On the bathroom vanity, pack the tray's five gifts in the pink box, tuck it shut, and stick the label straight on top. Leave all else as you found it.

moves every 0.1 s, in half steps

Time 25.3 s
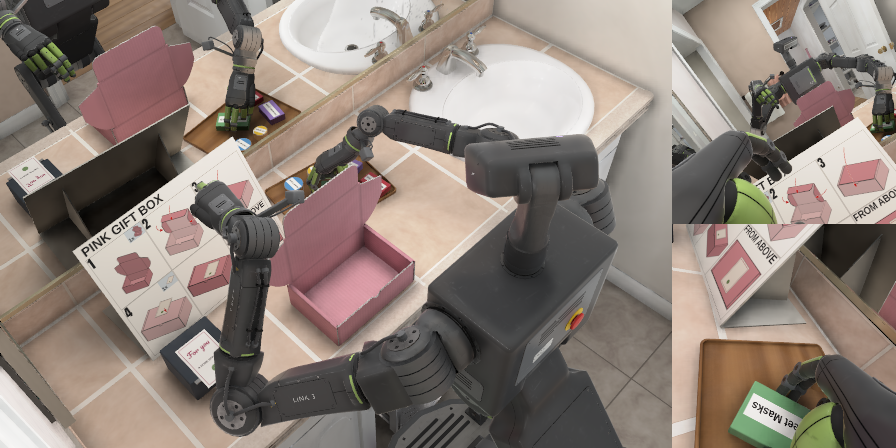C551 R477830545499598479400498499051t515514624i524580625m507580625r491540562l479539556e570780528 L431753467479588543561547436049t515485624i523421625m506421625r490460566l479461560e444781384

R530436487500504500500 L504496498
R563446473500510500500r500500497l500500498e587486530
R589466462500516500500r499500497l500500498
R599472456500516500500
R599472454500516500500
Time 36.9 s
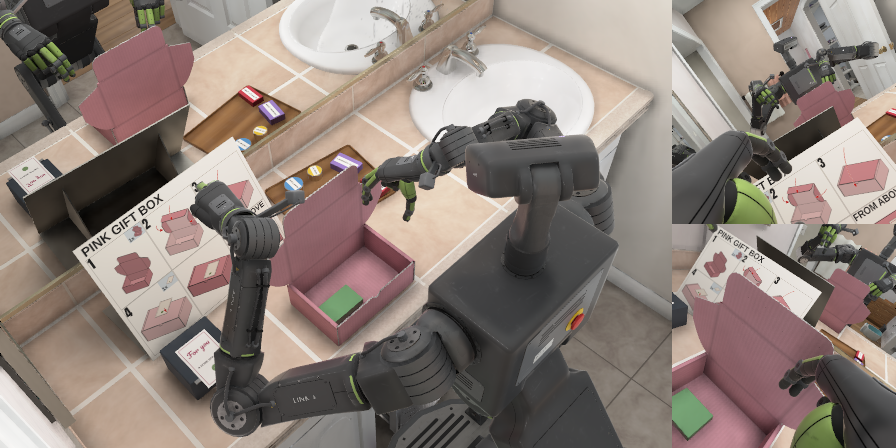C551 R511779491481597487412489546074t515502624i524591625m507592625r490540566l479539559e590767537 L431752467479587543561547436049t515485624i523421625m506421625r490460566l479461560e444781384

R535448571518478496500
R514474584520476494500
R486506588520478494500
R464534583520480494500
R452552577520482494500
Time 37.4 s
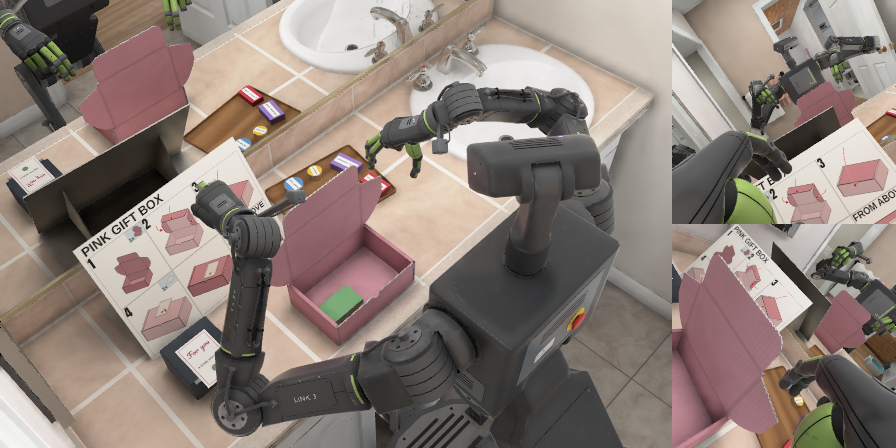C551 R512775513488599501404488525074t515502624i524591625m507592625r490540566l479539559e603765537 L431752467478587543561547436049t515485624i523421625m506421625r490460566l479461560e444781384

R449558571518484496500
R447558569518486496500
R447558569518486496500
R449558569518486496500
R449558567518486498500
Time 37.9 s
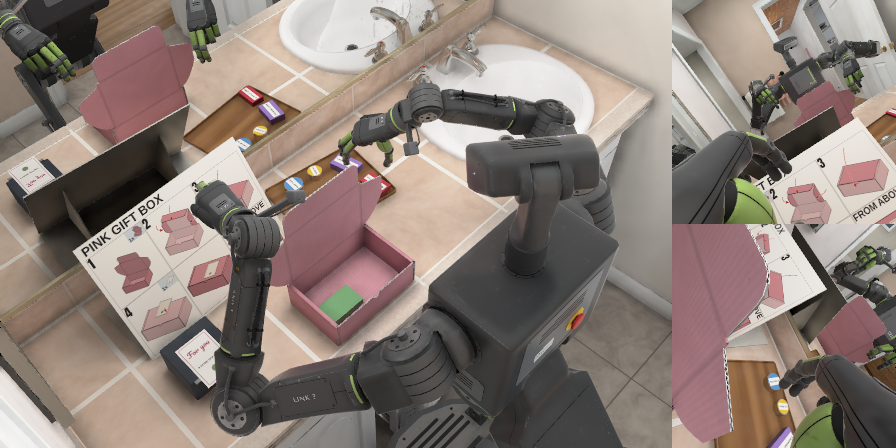C551 R498791534491598515401490509074t515502624i524591625m507592625r490540566l479539559e597771536 L431752467478587543561547436049t515485624i523421625m506421625r490460566l479461560e444781384

R447560567518484498500
R447560569518484496500
R447558569518484496500
R449558567518486496500
R449558567518486496500e444504489
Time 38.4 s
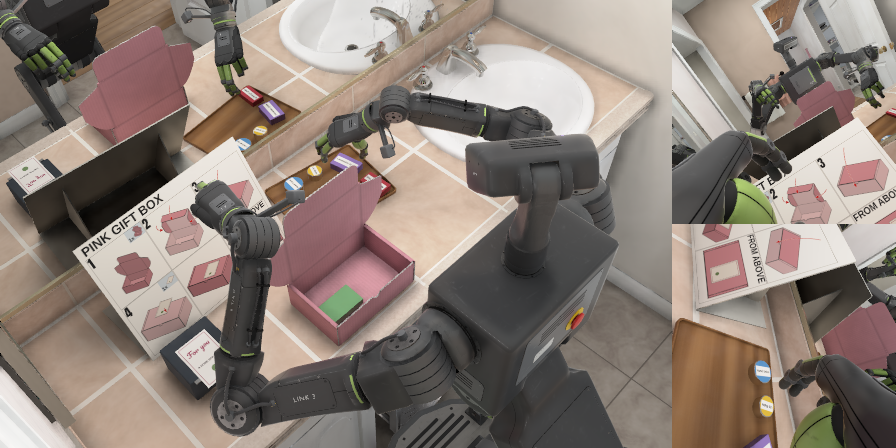C551 R484806554492595529400493493074t515502624i524591625m507592625r490540566l479539559e585775534 L431752467478588543561547436049t515485624i523421625m506421625r490460566l479461560e444781384

R449558565518484496500
R453550559516486498500
R461542547514488498500
R477524526
hold
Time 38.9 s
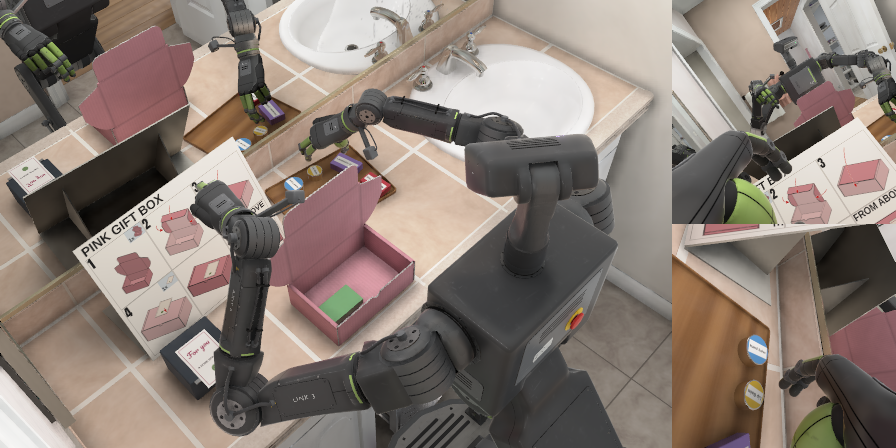C551 R473819569491592539402498482074t515502624i524591625m507592625r490540566l479539559e571775530 L431752467478588543561547436049t515485624i523421625m506421625r490460566l479461560e444781384

hold
hold
R502500498502500500500 B500500501
B500499511
B499496528
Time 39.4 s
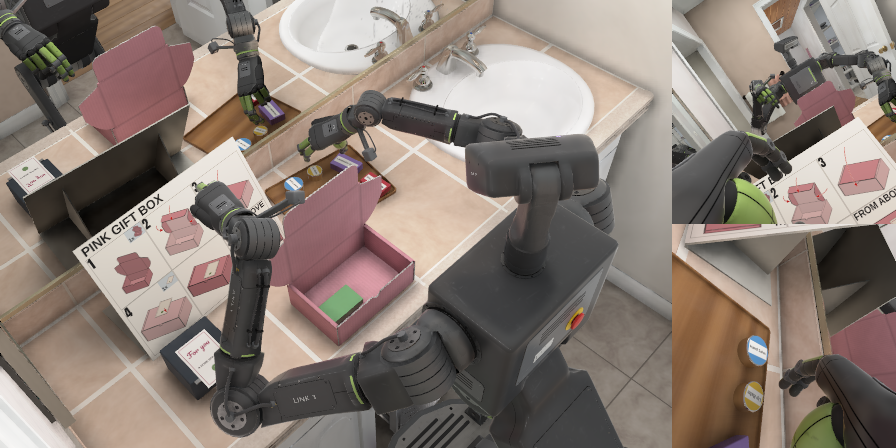C551 R471819568490591540402498481074t515502624i524591625m507592625r490540566l479539559e570775530 L430752466478588543561547436049t515485624i523421625m506421625r490460566l479461560e445781383

B499494544
B499494549
B499495542
B499497525
L502498500
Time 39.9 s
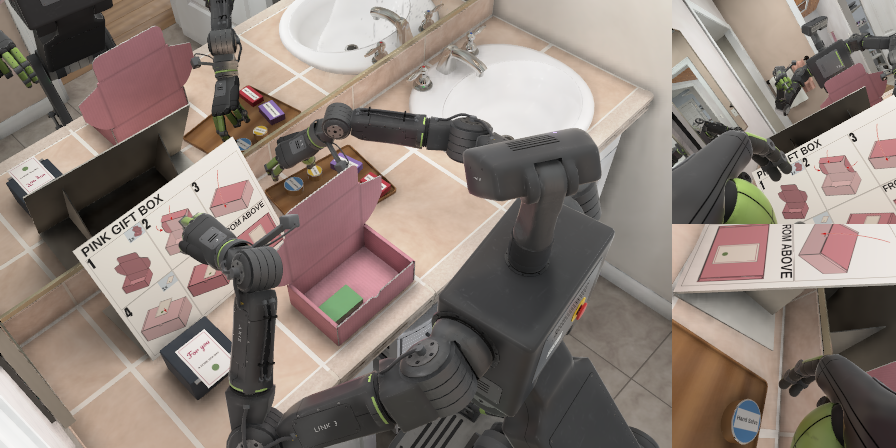C551 R452819554484591538406498467074t515502624i524591625m507592625r490540566l479539559e555775531 L427752447472587540570547446049t515485624i523421625m506421625r490460566l479461560e453781367

hold
hold
hold
hold
R504520500t500504500i500496500m500496500
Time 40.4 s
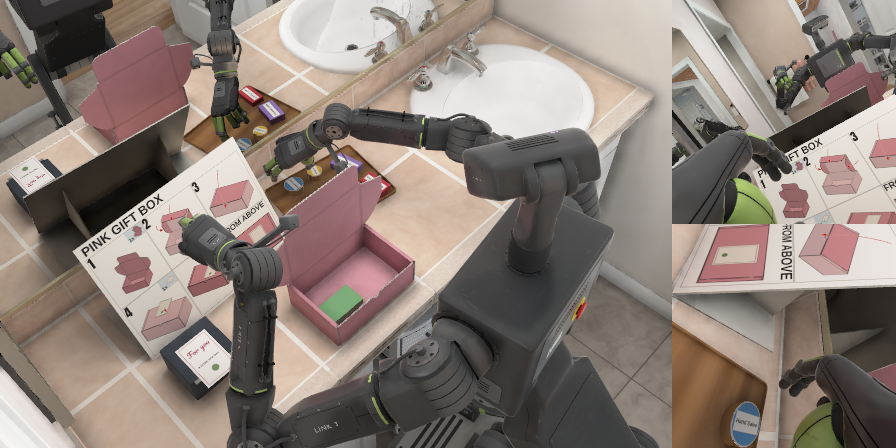C551 R452819554484591538406498467074t515502624i524591625m507592625r490540566l479539559e555775531 L427752447472587540570547446049t515485624i523421625m506421625r490460566l479461560e453781367

R504542502t500506500i500497500m500497500
R504546500t500503500i500497500m500496500
R504536500t500507500i500496500m500496500r500500499
R504532500t499500500i500499500m500499500r499500500
R502528500r500500501
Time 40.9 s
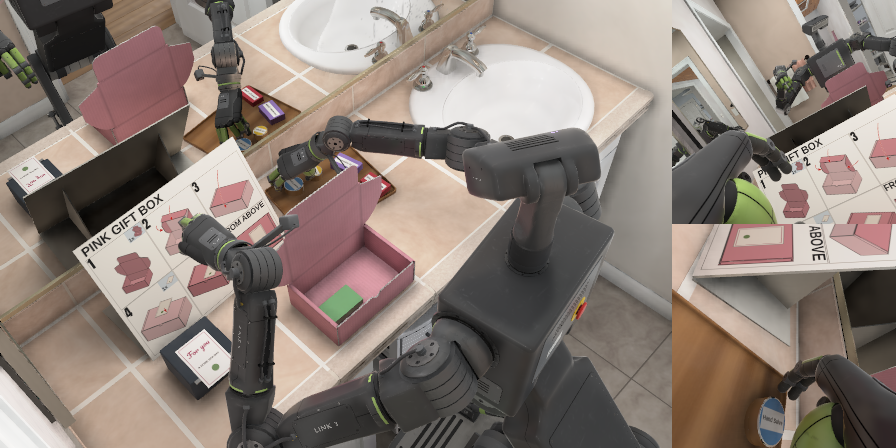C551 R452830554484591538406498467062t515509624i524586625m507586625r490540566l479539559e555780529 L427752448472587539570547446049t515485624i523421625m506421625r490460566l479461560e453781367

R502516498t500497500r500500501
R502502498
hold
hold
Rt500505500i500495500m500495500
hold
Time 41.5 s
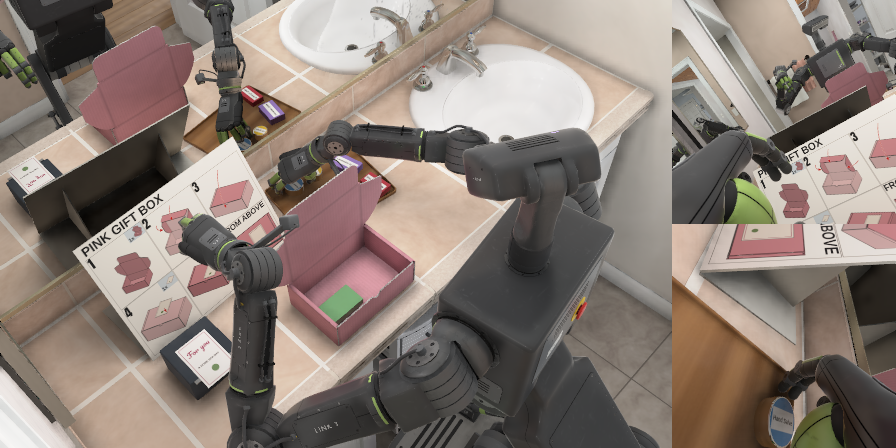C551 R452832554484591538406498467064t515507624i524586625m507586625r490540566l479539559e555781529 L427752447472587540570547446049t515485624i523421625m506421625r490460566l479461560e453781367

Rt500505500i500495500m500495500
Rt500504500i500495500m500495500
Rt500504500i500495500m500495500
Rt500504500i500495500m500495500
Rt500504500i500495500m500495500
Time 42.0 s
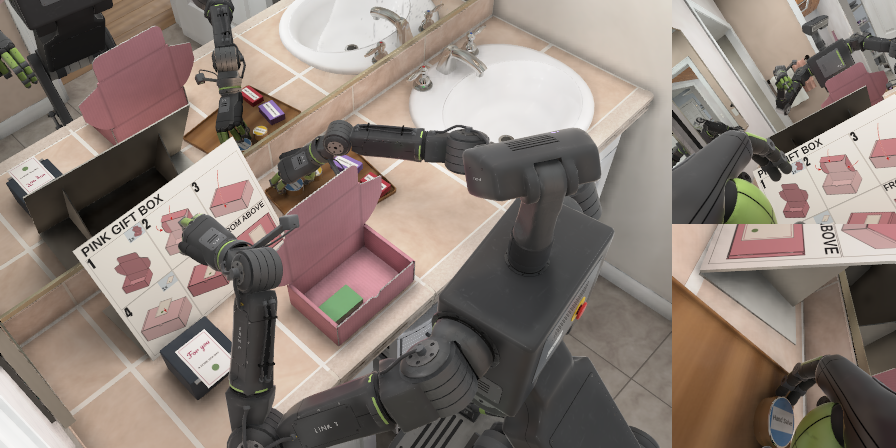C551 R452832554484591538406498467049t515514624i524578625m507578625r490540566l479539559e555781529 L427752447472587540570547446049t515485624i523421625m506421625r490460566l479461560e453781367

Rt500504500i500495500m500495500
Rt500499500i500499500m500495500
Rt500505499i500498499m500498499r500500499
Rt501514498i499495499m500496498r500500497l500500498
Rt501522496i499491498m499493497l501500497
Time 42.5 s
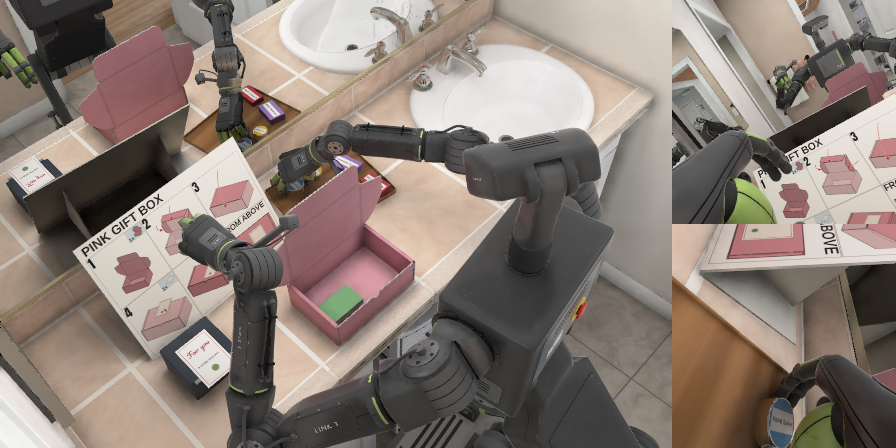C551 R452832554484591538406498467044t515516624i524575625m507575625r490540565l479539558e555781529 L427752447472587540570547446049t515485624i523421625m506421625r490460566l479461560e453781367

R506480498t501522496i499490499m499491498r500500497
R510448498t501522496i499488498m500489497r500500497l501501497
R526422497500498502500r500500497
R550414491r500500497l500500498
R568416487t502522496r500500497l500500498
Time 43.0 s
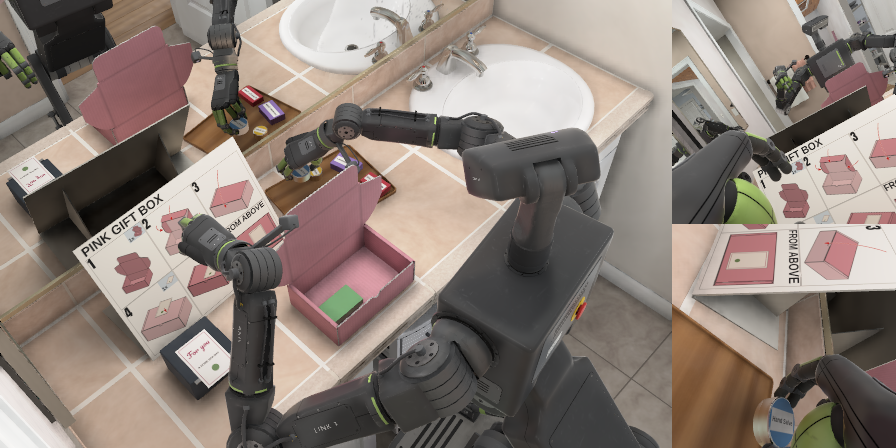C551 R460816553483591538406497466043t515517624i524575625m507575625r490540560l479540555e562777534 L427752447472587540570547446049t515485624i523421625m506421625r490460566l479461560e453781367

R574416485500498500500e569468537
R576420480r500501497l500501498
R577424474498498498500
R577428466498492498500
R577430460498482500500r500501499l500501499
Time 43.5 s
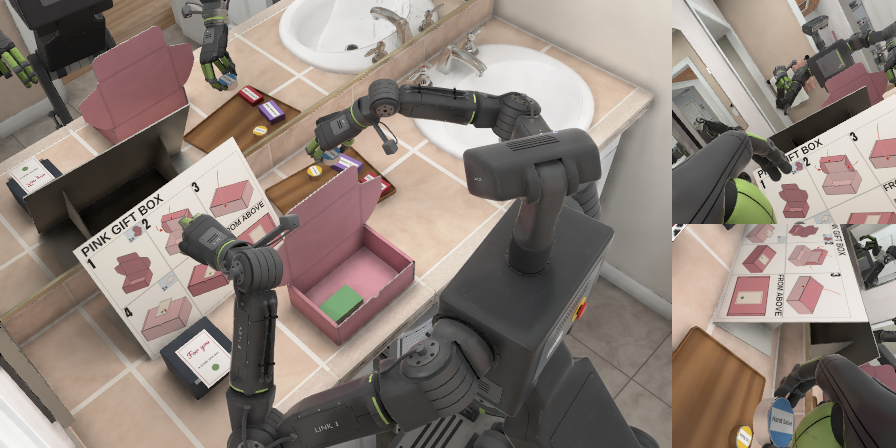C551 R480796546481591537408497461043t515517624i524575625m507575625r490541557l479541552e582769542 L427752448472587540570547446049t515485624i523421625m506421625r490460566l479461560e453781367

R579436452498476500500
R579442446500474498500
R579446442500474498500t503522495r499501499
R577446440498476498500
R575448437498474500500
